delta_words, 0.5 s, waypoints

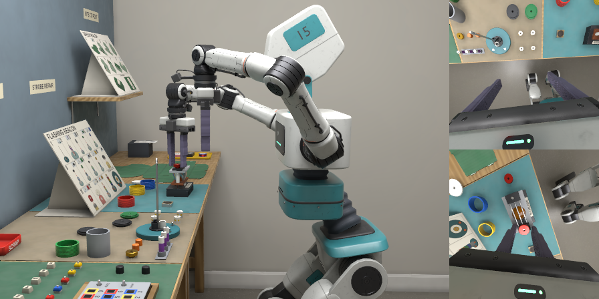R -170 355 1942, 0 100 0, 83 0 -55, 41. L -58 233 1604, 0 100 0, -5 0 100, 128. Base. Camera 476, 0 15 99, 100 0 0

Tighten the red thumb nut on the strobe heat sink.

R left 1 ccw 67 L away 1 B500500500
